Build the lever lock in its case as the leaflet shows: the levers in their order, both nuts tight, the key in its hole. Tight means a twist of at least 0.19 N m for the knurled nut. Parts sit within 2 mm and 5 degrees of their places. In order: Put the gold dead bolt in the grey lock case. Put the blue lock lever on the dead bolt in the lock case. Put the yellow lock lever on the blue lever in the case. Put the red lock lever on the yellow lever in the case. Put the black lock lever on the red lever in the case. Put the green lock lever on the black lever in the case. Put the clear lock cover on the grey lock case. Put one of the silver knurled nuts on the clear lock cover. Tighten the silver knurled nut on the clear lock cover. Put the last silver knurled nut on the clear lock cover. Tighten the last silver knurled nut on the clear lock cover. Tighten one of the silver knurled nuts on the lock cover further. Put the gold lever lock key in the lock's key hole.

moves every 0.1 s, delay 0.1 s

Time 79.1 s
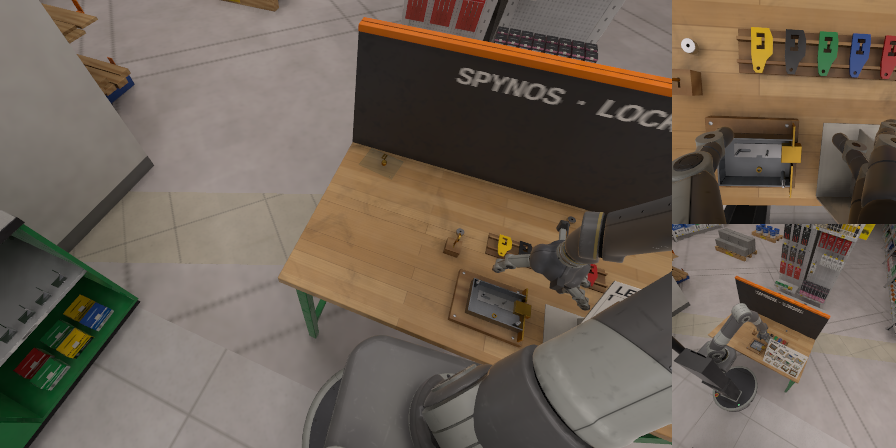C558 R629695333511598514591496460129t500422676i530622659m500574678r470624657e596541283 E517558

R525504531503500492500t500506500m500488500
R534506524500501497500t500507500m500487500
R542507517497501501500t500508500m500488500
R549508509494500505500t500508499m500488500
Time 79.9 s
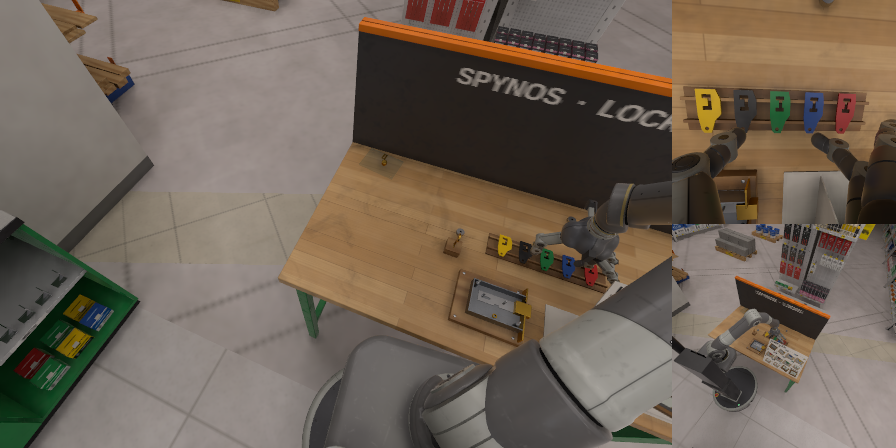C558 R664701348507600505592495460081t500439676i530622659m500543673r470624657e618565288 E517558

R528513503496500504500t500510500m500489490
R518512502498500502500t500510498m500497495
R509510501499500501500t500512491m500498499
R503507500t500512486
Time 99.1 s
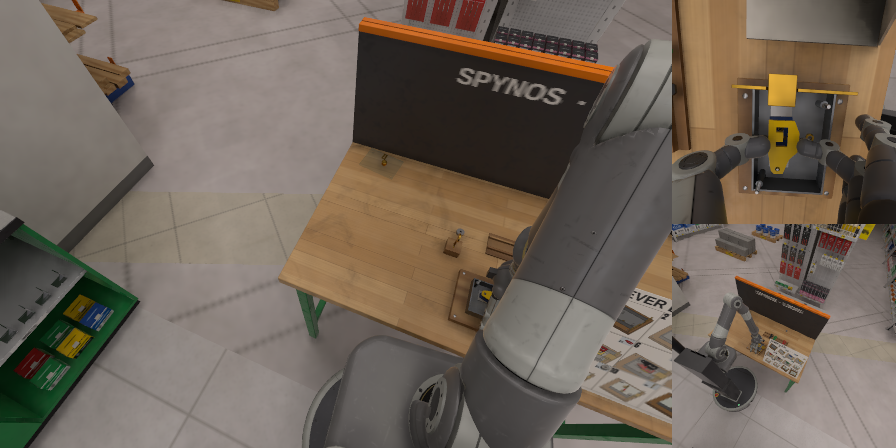C558 R612709319513599497462502408031t500471658i530600673m500526660r470605672e575547309 E517558

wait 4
Rt500502499m500498500r500503498
Rt500501500m500499500r500501500
Rt500498500m500502500
Rt500497500m500503500
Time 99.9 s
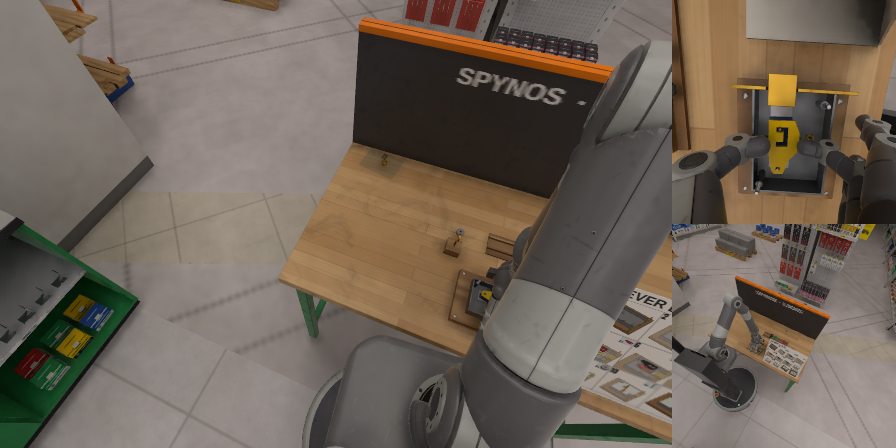C558 R612709319513599497462502408031t500471658i530600673m500526660r470605673e575547308 E517558

Rt500495500m500505500r500499500
Ri500502499r500500501
Rt500496500i500503498
Rr500501499
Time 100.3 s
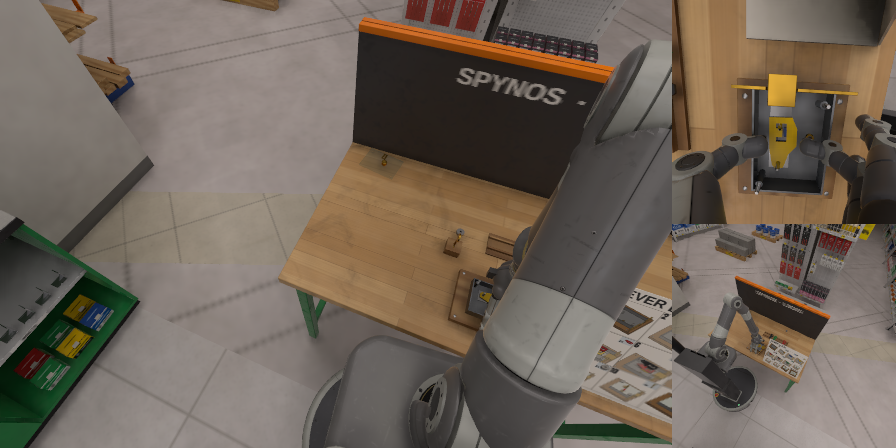C558 R612709319513599497462502408039t500468658i530601673m500530660r470606672e575547308 E517558

Rt500497501i500502499r500503498
hold
hold
Rt500498501
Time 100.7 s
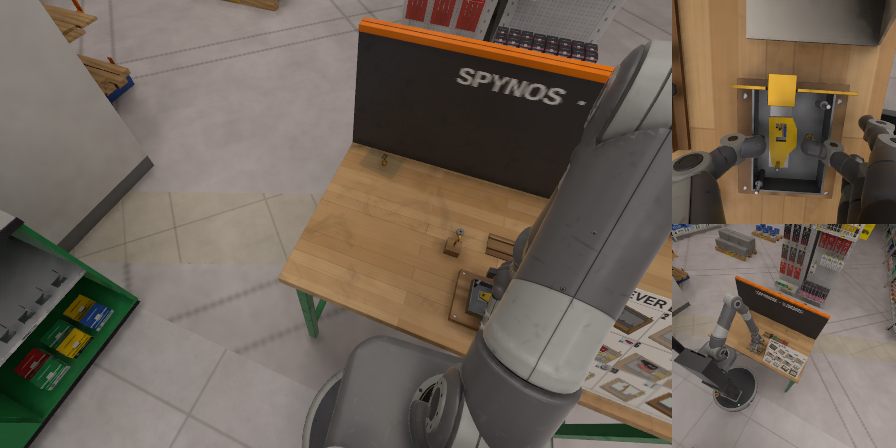C558 R612709319513599497462502408041t500466658i530603671m500531660r470604673e575547308 E517558

Rr500503498
hold
R500501500
R500500500
R500498500
R500493501500499500500
R501486501t500501500i500505498r500506496
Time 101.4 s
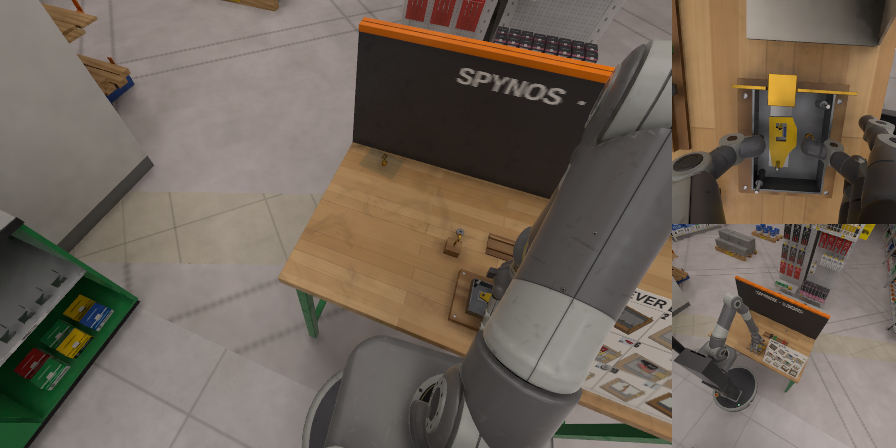C558 R612709319513599497462502407042t500465658i530603671m500531660r470605672e575546307 E517558

R504480505500497500500i500511493r500507495
R509477512501493499500i500515490r500513490
R515478521502487498500i500514490r500509493
R522483530503482497500i500510492r500509494
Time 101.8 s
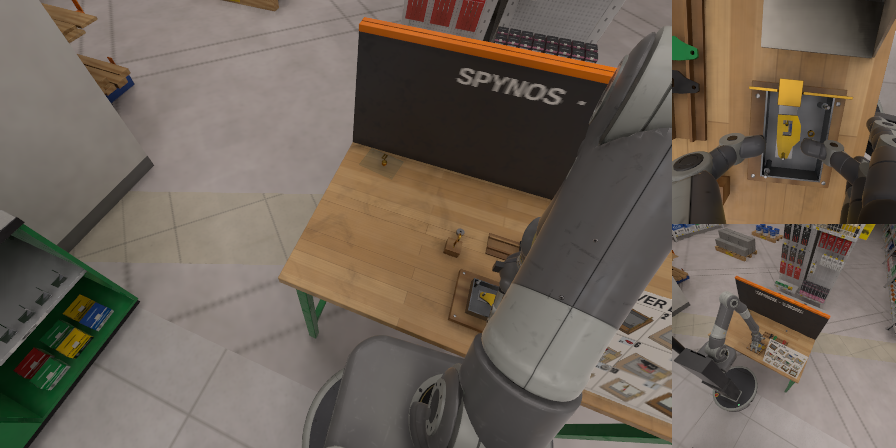C558 R615700323514599500470504405042t500466658i530616664m500531660r470611668e571540302 E517558

R527487537503478495500i500505495r500514489
R531491542503476494500i500503497r500510491
R532493543504474493500r500507494
R534495541503474492500r500503497
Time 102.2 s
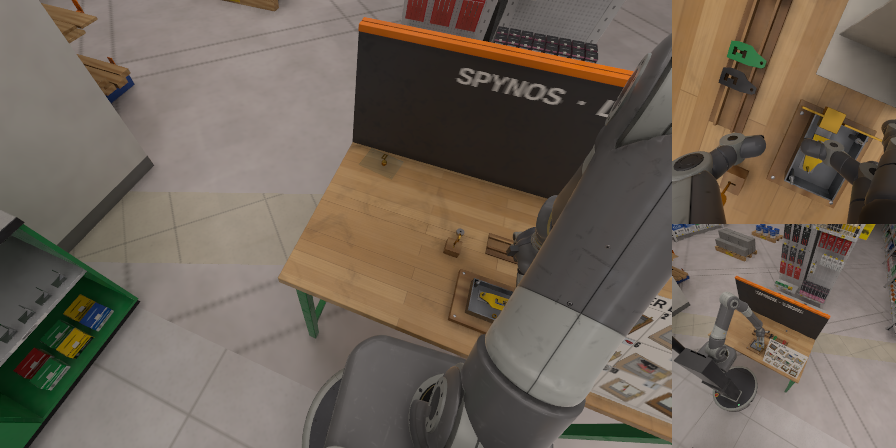C558 R627694340520598510505509401042t500466658i530624657m500531660r470622659e577542301 E517558

R536497534501475493500
R539499526499476495500t500501500
R544503513496476498500
R549507501493477500500e548520485
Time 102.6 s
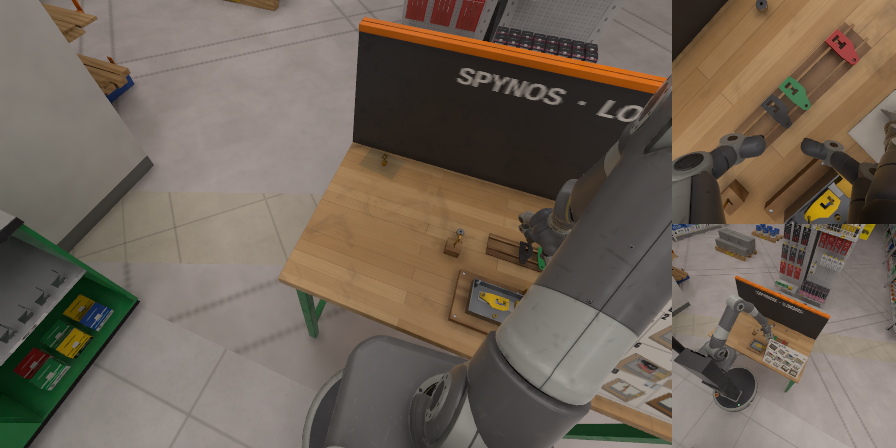C558 R644693354523596517543506410041t500466658i530624657m500531660r470624657e590548301 E517558

R552509493491477502500e550524483
R554510488490477504500
R554511486490477505500
R553512486491477505500
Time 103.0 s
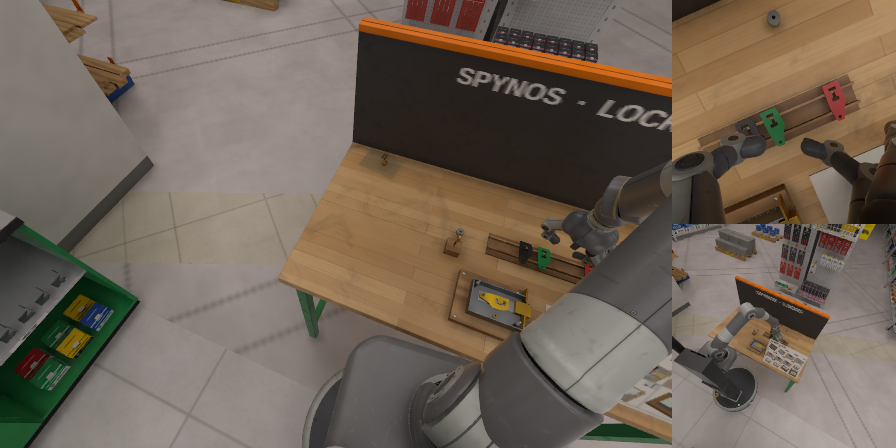C558 R666697350514599509572496431041t500467658i530625657m500531660r470625657e610561295 E517558

R548513487493479505500
R540515489494483505500
R529515492495487503500
R518514496497492501500
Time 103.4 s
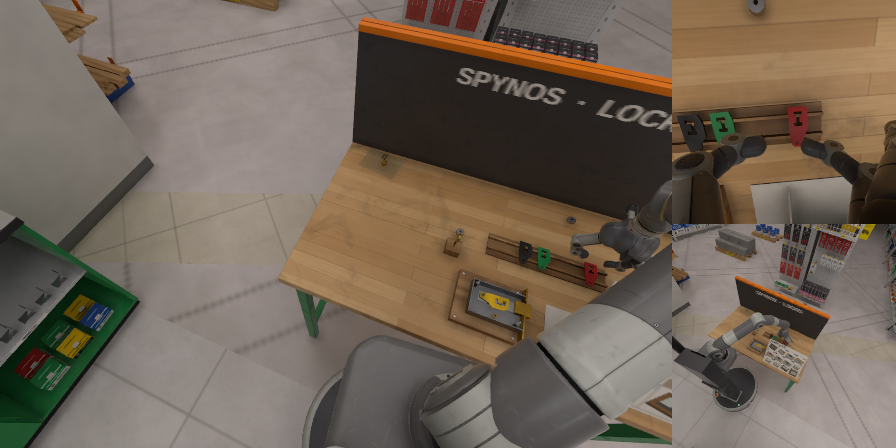C558 R686704345504600501589496455041t500467658i530625657m500531660r470625657e623577293 E517558

R509511499499496500500
R503507499
R500504500
R499502500500500500500
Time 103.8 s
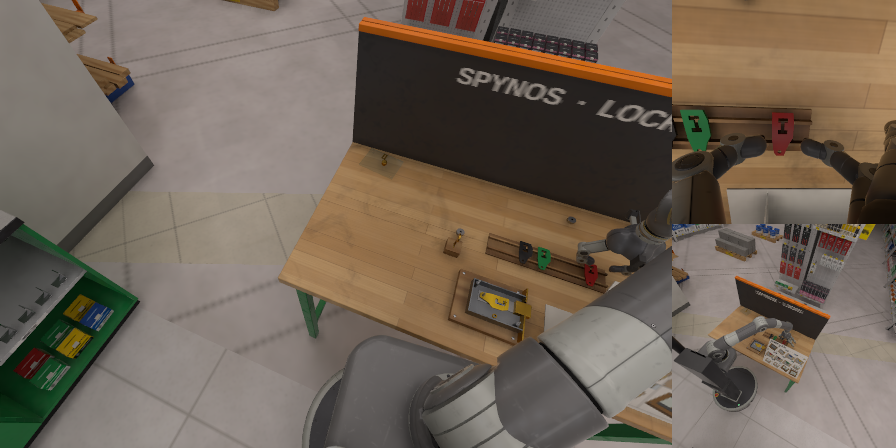C558 R690708344503600499592496460041t500467658i530625657m500531660r470625657e625582293 E517558

hold
hold
hold
hold
R500502500t500502499m500497499r500500501
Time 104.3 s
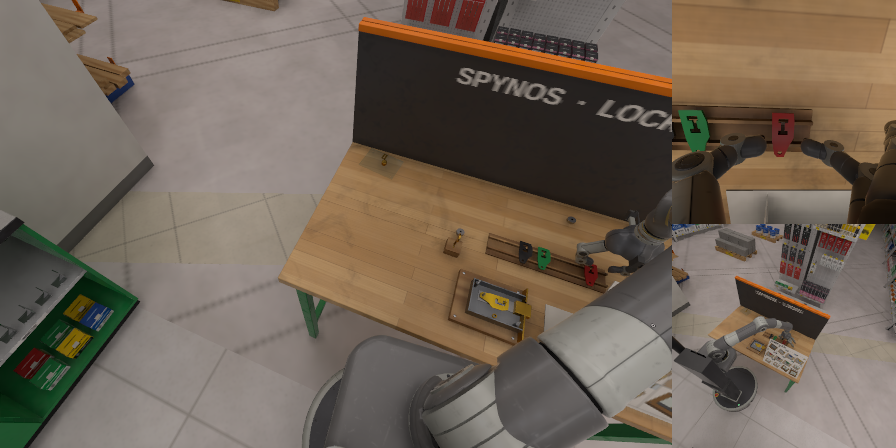C558 R689708344503600499592497460041t500467658i530625657m500531660r470625657e625582293 E517558

R501506500t500505498i500496504m500492497r500496504
R501511500t500503499i500500501m500497499r500499501
R500515499500499500500t500506498i500495504m500492497r500495504
R499515499t500500501i500501499m500502502r500502498
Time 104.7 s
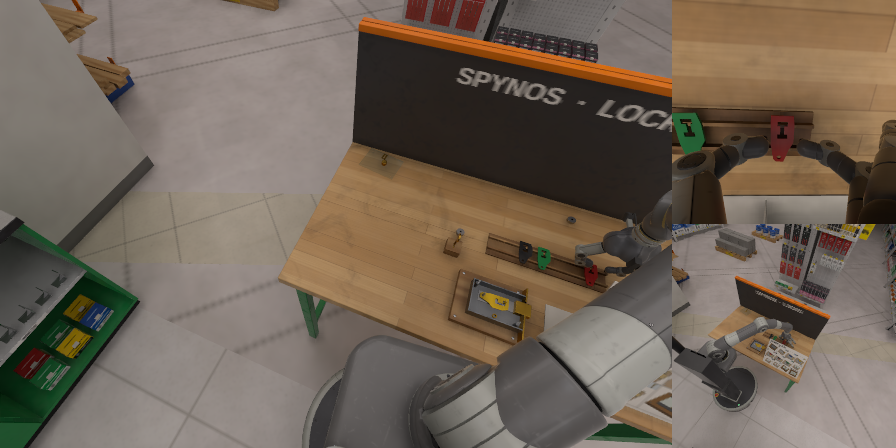C558 R690713344503600499592497461031t500470657i530622659m500525658r470622659e626585294 E517558

R500511500i500503497m500503502
R501506500i500503497
R500504500i500505496
hold
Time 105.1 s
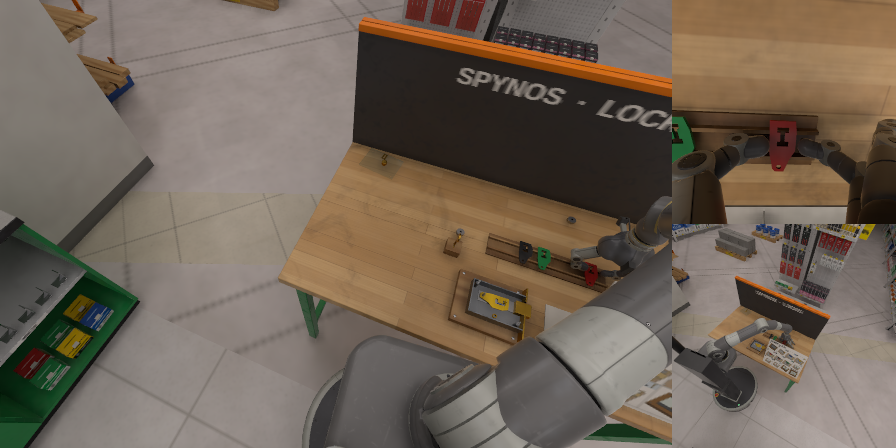C558 R690716344503600499592497461034t500470658i530620662m500528660r470624657e626587294 E517558

Ri500505496
Ri500504496
Ri500502498
hold
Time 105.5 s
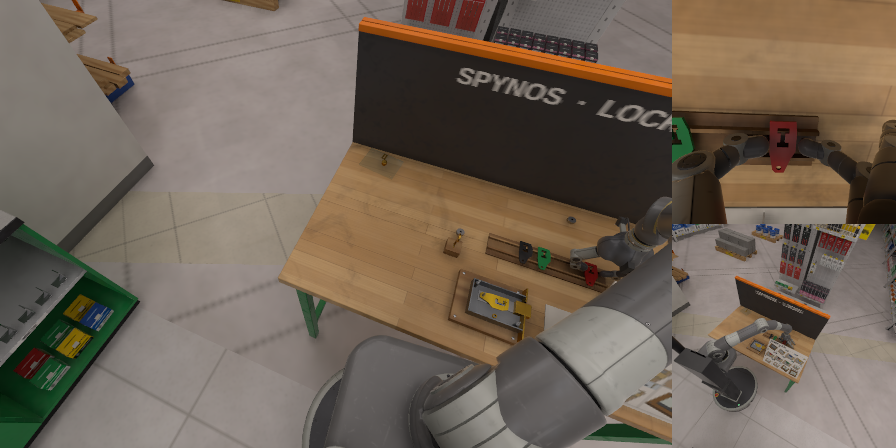C558 R690716344503600499592497461035t500470658i530624657m500528660r470624657e626587295 E517558

hold
Rt500505500m500495500
hold
Rt500505500m500495500
Rt500503500m500495500
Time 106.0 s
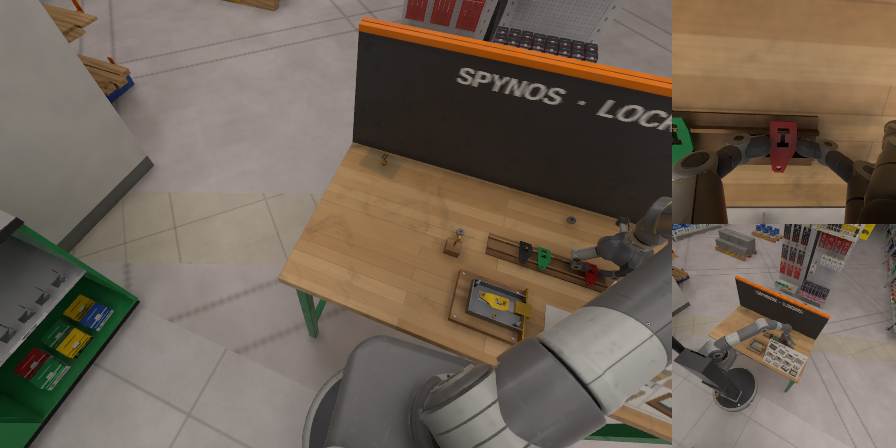C558 R690716344503600499592497461026t500474658i530625657m500523661r470624657e626587295 E517558

Rt500498500m500499500
Rt500500499i500498502m500496498r500498502
Rt500501498i500493506m500495497r500493506
Rt500503499m500494498
Ri500492506r500492506
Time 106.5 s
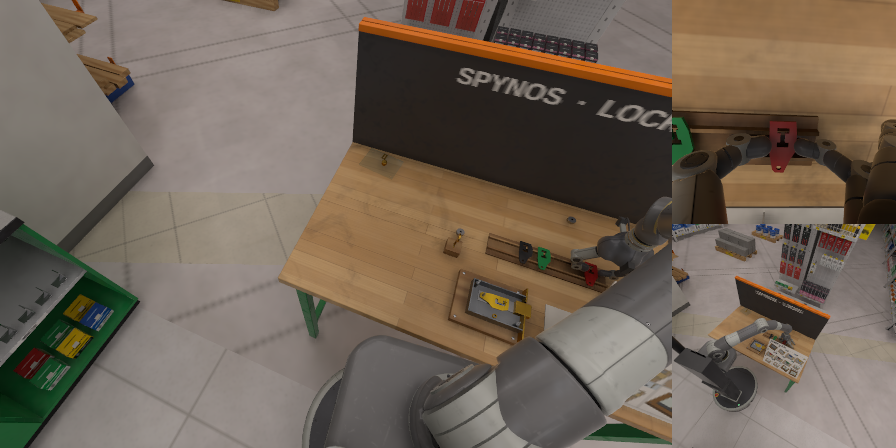C558 R690716344503600499592497461026t500473658i530619662m500522660r470619662e626587295 E517558

Ri500492506r500492506
Ri500492506r500492506
Ri500492505r500492505
R500499500i500493505r500492505
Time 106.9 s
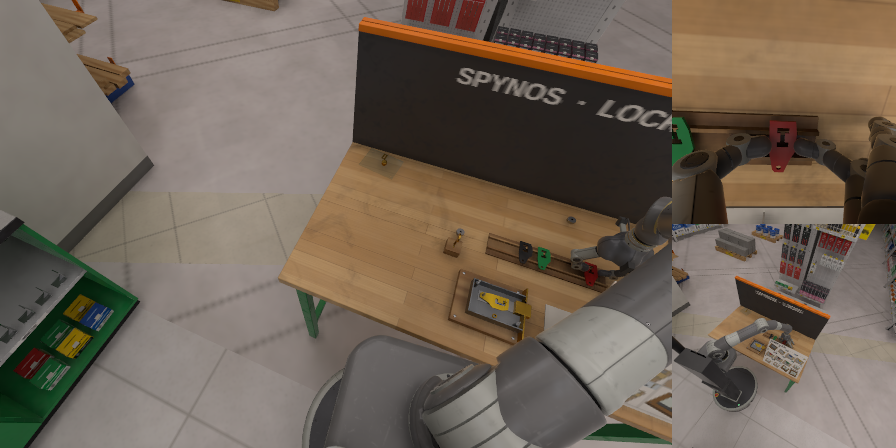C558 R690716344503600499592497461026t500473658i530610668m500522660r470610668e626587295 E517558

R500498500
R499493500t500504498i500495503r500493504e500495496
R498486500500501499500i500499500
R492479502501504499500
